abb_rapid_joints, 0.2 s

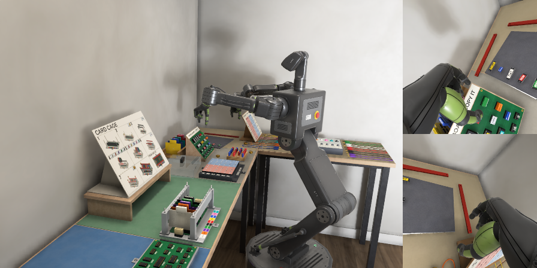R joints 94 33 -92 95 -122 79 -105, 579 -123 187, 0 1 -100, 99 -16 -1, 39, tips 15 10 124, 15 84 125, 6 44 74, -10 40 66, -22 39 59. L joints 105 44 -107 96 71 -57 52, 584 190 193, 1 0 -100, -99 14 -1, 39, tips 15 -9 124, 15 -83 125, 6 -43 74, -10 -40 66, -21 -39 59. Torso joints 407. Base. Camera -1001 1703 702, 70 -66 -26, -69 -73 2
T_ROB_R: MoveAbsJ [93.7,32.6,-91.5,94.9,-122.1,78.8,-105.0], vmax, fine, tool0;
T_ROB_R: g_MoveTo 38.9;
T_ROB_R: Set_thumb [14.6,9.6,124.2];
T_ROB_R: Set_index [14.6,83.6,125.0];
T_ROB_R: Set_middle [6.1,43.6,73.8];
T_ROB_R: Set_ring [-9.6,40.5,66.0];
T_ROB_R: Set_little [-21.7,39.5,59.2];
T_ROB_L: MoveAbsJ [105.0,44.2,-106.7,95.7,71.3,-56.5,52.0], vmax, fine, tool0;
T_ROB_L: g_MoveTo 38.9;
T_ROB_L: Set_thumb [15.3,-9.5,123.9];
T_ROB_L: Set_index [14.9,-83.4,125.3];
T_ROB_L: Set_middle [6.4,-43.3,73.9];
T_ROB_L: Set_ring [-9.9,-40.5,66.3];
T_ROB_L: Set_little [-21.4,-38.7,59.5];
Set_torso [406.6];
Set_base [0.0,0.0,0.0];

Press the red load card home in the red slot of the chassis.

T_ROB_R: MoveAbsJ [93.6,32.6,-91.5,94.9,-122.2,78.7,-105.0], vmax, fine, tool0;
T_ROB_R: g_MoveTo 39.2;
T_ROB_R: Set_thumb [14.3,9.2,124.2];
T_ROB_R: Set_index [14.7,84.1,125.0];
T_ROB_R: Set_middle [6.0,43.6,73.9];
T_ROB_R: Set_ring [-9.6,40.5,66.1];
T_ROB_R: Set_little [-21.3,39.4,58.6];
T_ROB_L: MoveAbsJ [105.4,42.3,-108.5,86.6,69.7,-60.6,60.2], vmax, fine, tool0;
T_ROB_L: g_MoveTo 39.2;
T_ROB_L: Set_thumb [15.3,-9.6,123.9];
T_ROB_L: Set_index [14.9,-83.3,125.3];
T_ROB_L: Set_middle [6.4,-43.5,73.8];
T_ROB_L: Set_ring [-9.9,-40.6,66.4];
T_ROB_L: Set_little [-21.2,-38.7,59.5];
Set_base [0.0,0.1,0.0];
